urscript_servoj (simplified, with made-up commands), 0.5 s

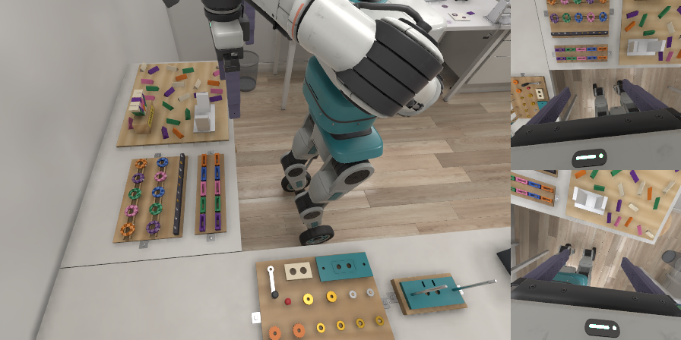R joints 135 47 -99 118 -52 97 -110, 324 -182 1159, 0 0 -100, 0 -100 0, 128. L joints 127 30 -99 94 -58 98 -117, 423 124 1168, 0 0 -100, 0 -100 0, 128. Torso joints 385. Base. Camera 474 587 1532, -14 -54 -83, -98 22 2
right: servoj([2.3598, 0.8271, -1.7353, 2.0567, -0.9067, 1.6989, -1.9122])
right: rq_move(0)
left: servoj([2.2123, 0.5272, -1.7230, 1.6334, -1.0110, 1.7137, -2.0368])
left: rq_move(0)
set_torso([0.385])
set_base([0.000, 0.000, 0.0000])

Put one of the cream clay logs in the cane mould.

right: servoj([2.3612, 0.8288, -1.7344, 2.0595, -0.9056, 1.6992, -1.9107])
left: servoj([2.2135, 0.5291, -1.7218, 1.6355, -1.0101, 1.7154, -2.0363])
set_base([0.053, 0.007, 0.2545])
